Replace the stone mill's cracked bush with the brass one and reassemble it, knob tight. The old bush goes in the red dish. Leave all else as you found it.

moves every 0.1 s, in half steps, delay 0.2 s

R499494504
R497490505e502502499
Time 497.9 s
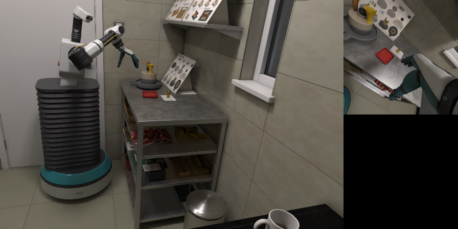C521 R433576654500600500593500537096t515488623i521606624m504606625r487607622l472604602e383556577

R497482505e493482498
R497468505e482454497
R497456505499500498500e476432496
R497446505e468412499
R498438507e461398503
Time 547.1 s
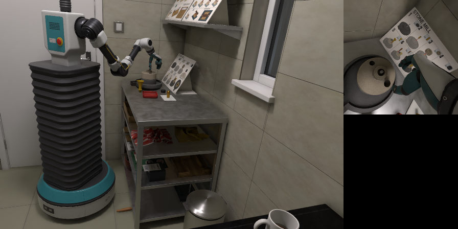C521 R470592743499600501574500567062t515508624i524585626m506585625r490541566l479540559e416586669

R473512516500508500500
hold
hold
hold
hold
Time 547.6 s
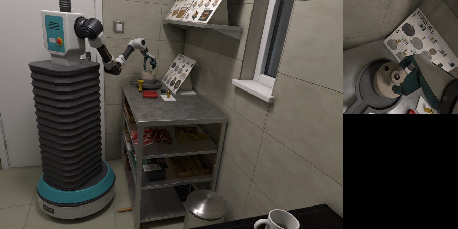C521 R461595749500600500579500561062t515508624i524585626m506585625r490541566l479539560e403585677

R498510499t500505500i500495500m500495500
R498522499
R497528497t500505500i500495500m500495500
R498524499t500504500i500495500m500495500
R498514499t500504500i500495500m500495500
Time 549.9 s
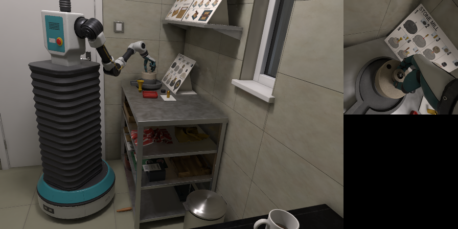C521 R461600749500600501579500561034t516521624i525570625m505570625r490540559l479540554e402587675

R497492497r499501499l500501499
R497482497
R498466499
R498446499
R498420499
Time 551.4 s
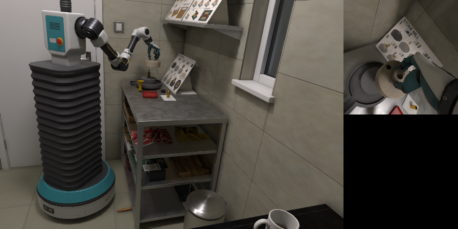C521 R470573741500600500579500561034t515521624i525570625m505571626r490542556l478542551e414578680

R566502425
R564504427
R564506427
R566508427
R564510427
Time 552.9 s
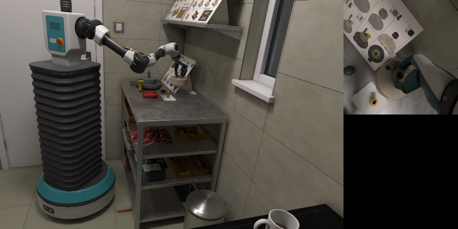C521 R524595691499600500579500561034t514521624i526569625m508571626r490543556l478542551e456561613

R558552506
R550548523
R535546529
R520546526
R506536515
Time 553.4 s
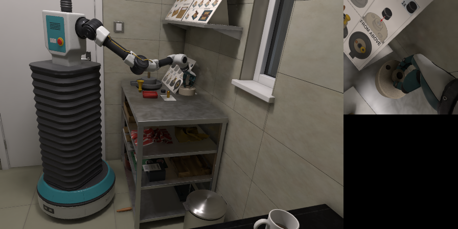C521 R540612691499600500579501561034t516521625i526569625m508570625r490543556l478542551e453567629

R498524507
R494504500
R492498500
hold
hold
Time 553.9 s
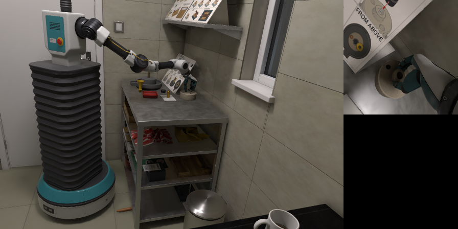C521 R542620694500600501579499561034t517521625i526569625m508570625r490543556l478542551e452568640

R494506500t504535488i496481494m498483493
Rt501513498i498493499m499494498
Rt500499500i500501500m501501500
Rt501497500i501503500m501503500
Rt501496500i501505500m501505500
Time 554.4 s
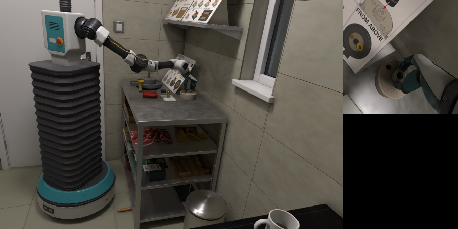C521 R542620694500600501579499561036t516519625i525570626m507571625r490543556l478542551e452567641

Rt500492500i499510500m500510500r500498504l501498503
Rt500493500i498506500m499506500r500499504l500499502
Rt499495500i498504500m499502500r500498507l500498505
R493502498i499500500r500499505
R493486498m499499500r500500504l500500502
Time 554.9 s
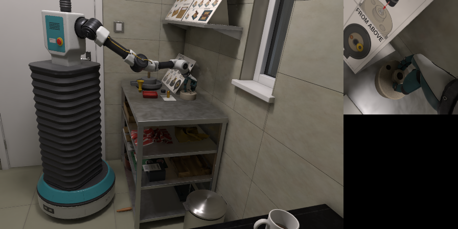C521 R542620694500600501579499561050t516514624i525579626m507579625r490541559l478540554e452567642

R491464496t499498500r500500502l501500502
R489432497505504503500t500502500r500500502l501499502
R481414499512506505500t500503500l501499502
R462410505517510508500r500500501l500500502
R437420512517512510500
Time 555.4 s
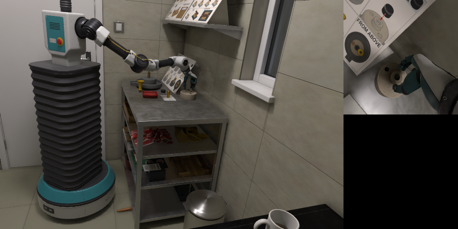C521 R541612694499600503580499560051t515513624i524579626m506578625r490540565l479539558e453567638

R414438518520514511500t500501500
R401454524520514511500
R391472527520512511500
R392482529518510512500
R390490531518510512500
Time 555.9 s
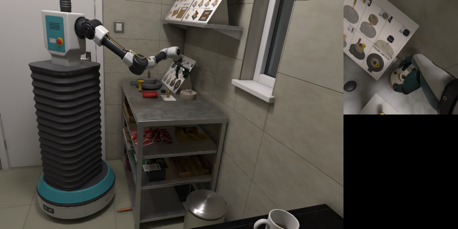C521 R523596699493598519586497550049t515515624i524579626m506578625r490540566l478539560e454565617

R392492535515510510500
R395494539515510510500
R399496546515510508500
R401498555515510508500
R408502564512508507500
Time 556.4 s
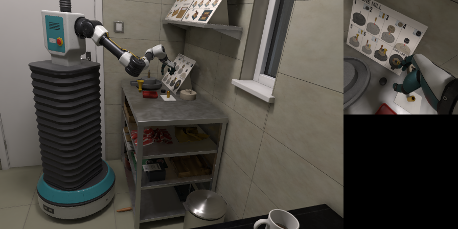C521 R496594707487593533591497542049t515515624i524579626m506578625r490540566l478539560e451566606

R418508576512508507500
R429512585510506505500
R435512593510506505500
R440508594509506504500
R445506593507506504500
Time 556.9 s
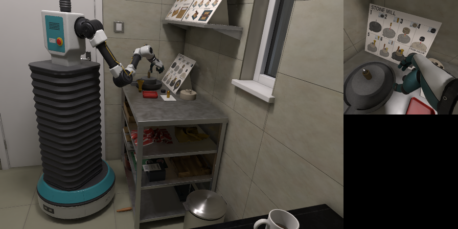C521 R475596725485589544594499535049t515515624i524579626m506578625r490540566l478539560e429591628

R452502587507504504500
R463500573505504503500
R471502552504504501500
R483500528
hold
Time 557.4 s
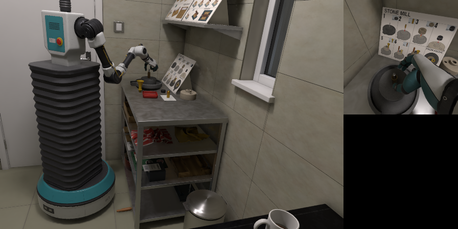C521 R463597746484585550595500531049t515515624i524579626m506578625r490540566l478539560e408596655

hold
hold
hold
R498516499t500506500i500494500m500494500
R498532499t500512500i500488500m500488500
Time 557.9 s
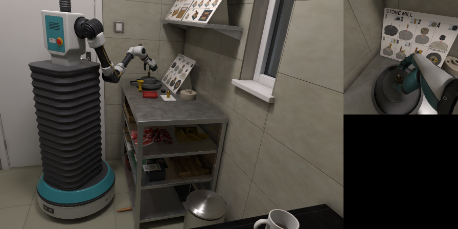C521 R462598748484585551595500530049t515515624i524579626m506578625r490540566l478539560e404595658

R498540499t500512500i500487500m500488500
R499532498t500511500i500488500m500488500
R498520499t500506500i500494500m500495500
Ri500496500m500496500
Rt500503499i499497499m500498499
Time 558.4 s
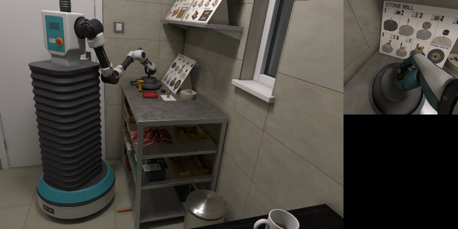C521 R462606748484585550595500530019t515529625i524563626m506563625r490540566l478539560e403597656

Rt501512496i499493497m500494497r500500498l501500498
Rt502520493i498489496m500491496r500500497
Rt502520493m500490496r500500497l501500497
Rt501521493i498489497m500489496r500500497
Rt501520493i498489496r500500497l501500497
Rr500500497
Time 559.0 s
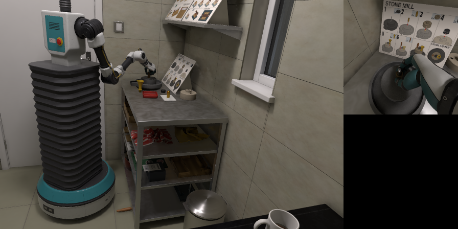C521 R462606748484585550595500530014t516532624i524561625m506561625r490540563l479539557e403597655

R498486499i498489496r500500497l500500498
R498466499i498490497m499490496r500501497l500500498
R498440499
R498420499t502518494r500501498l500501498
R498412499m499490496
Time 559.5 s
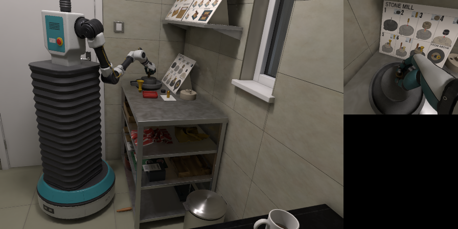C521 R462604748484585550595500530014t515532624i524560625m507561625r490540559l479539554e403597656

R498416499t503516495i498491497m500491496r500501499l500501499
R499436490t503515495l500501499
R501456473498506501500r499501499l500501499
R504474447498512501500i499492497m499492496r499501499l500501499
R505486422496516501500
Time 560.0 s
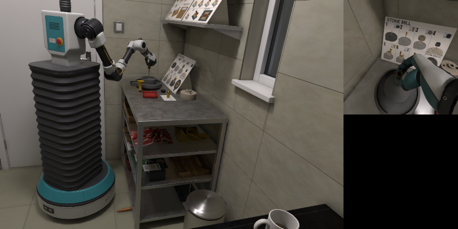C521 R462586748484585551595500530014t515531624i523560626m506561625r490542557l478541552e407593663

R505500403496518499500t502517495i499491497m499491496
R505510393496520499500t503519494i498490497r500501500
R500526392496522499500t503520493i498490496m500490496
R497536395494522502500
R496546399494522502500t502518493m500491496
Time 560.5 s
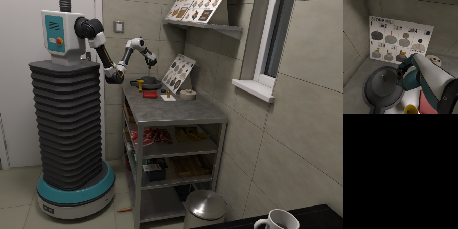C521 R464584728491586550599500517014t515532624i524560625m505561625r490543556l478542551e412596649

R499550401496522499500
R505554403496522499500
R512554405494522500500t503520494m500490496
R515558415494520500500i498489497
R514566427496520499500t503520493
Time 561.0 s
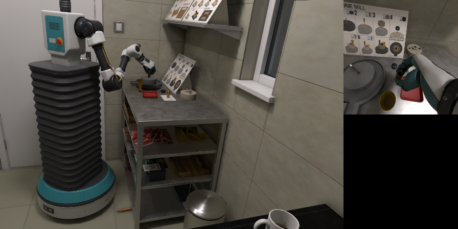C521 R466596702501588548600501497014t515532623i524560625m506561625r490543556l478542551e416597616

R510568449496518501500t503519493
R505560474496514501500t503517495i498490497m500491496
R500542492496510499500t502514495i498491496m500492496
Rt502513496i498492497
R499502502500502500500t502512496i498493497m499493497
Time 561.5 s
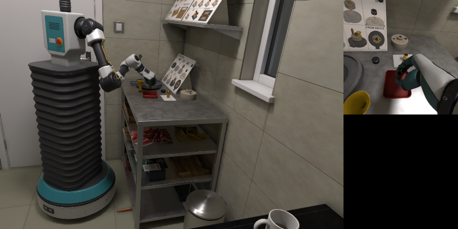C521 R470612685508590544598501481014t515532624i525560626m506561625r490543556l478542551e417590595

Rt502515495
Rt503518494i498491497m499492497
Rt503520493i498490496m500491496
Rt503520493i498489496
R499496504m500490495
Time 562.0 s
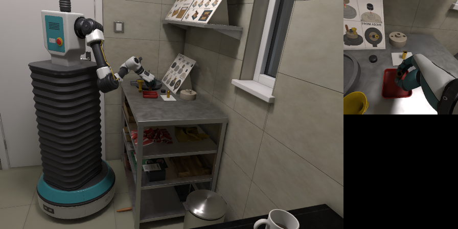C521 R470615685509590543598500479014t515531624i524560625m506561625r490543556l478542551e414592596

hold
hold
R499498502
hold
hold
